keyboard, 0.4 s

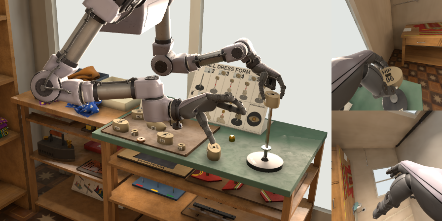R 177 495 1112, 62 32 -72, 69 -65 31, 96, tips 15 -12 123, 26 105 124, 5 106 125, -16 106 122, -40 102 103. L 426 598 1630, 6 90 -43, -99 1 -12, 50, tips 15 -14 124, 23 -79 125, 5 -79 125, -12 -43 56, -28 -40 51. Base. Camera 896, 1 38 93, 100 -2 0

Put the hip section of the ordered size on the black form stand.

L> f31 x14
